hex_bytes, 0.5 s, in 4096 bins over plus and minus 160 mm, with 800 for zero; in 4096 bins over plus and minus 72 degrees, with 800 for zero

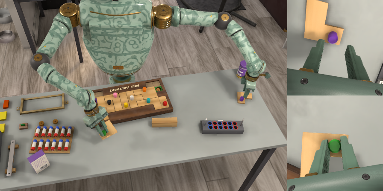R -189 1229 810, 35 88 -33, -66 -1 -75, 20. L 580 1248 1090, 1 100 0, -18 0 -98, 37. Base. Camera 2195, 0 76 65, 100 -1 0

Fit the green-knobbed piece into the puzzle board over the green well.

7E61D37EA90F7FF61DFFF800800800800800800A99800800800
